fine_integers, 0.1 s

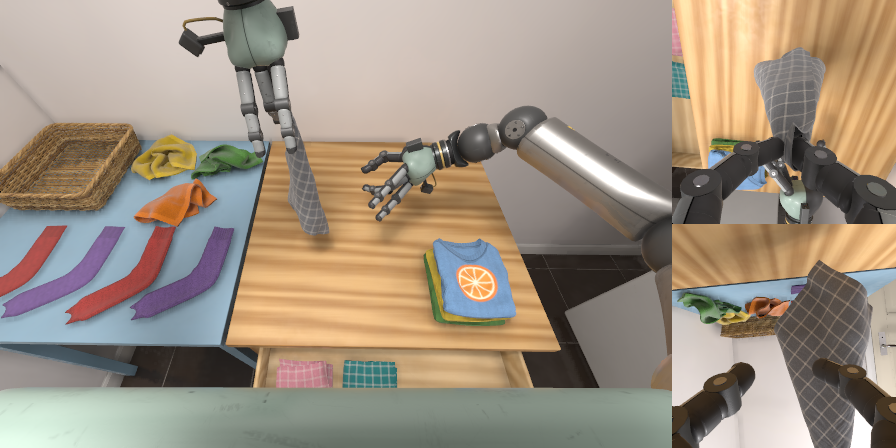R 584 -77 987, 1 90 -43, -100 2 2, 40, tips 0 -30 145, 23 102 129, 0 28 147, -23 103 129. L 526 86 1189, -1 -14 -99, 100 1 -1, 0, tips 0 11 144, 23 -87 140, 0 -7 145, -23 -88 140. Base. Head 0 54. Camera 128 -1 1444, 58 0 -82, 0 -100 0
58378,-7677,98650,-15053,15484,9741,4027,0,-3009,14477,2303,10240,12935,0,2789,14659,-2303,10258,12925,52641,8584,118910,21435,21624,-1567,0,0,1064,14412,2303,-8739,14001,0,-672,14526,-2303,-8764,13972,0,0,0,10,9500

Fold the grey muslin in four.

58391,-7694,98639,-15061,15493,9734,4007,0,-3032,14473,2303,10292,12937,0,2797,14652,-2303,10164,12972,52636,8594,118918,21434,21623,-1570,0,0,810,14318,2303,-8772,13982,0,-371,14421,-2303,-8772,13965,-9,-3,0,26,9502
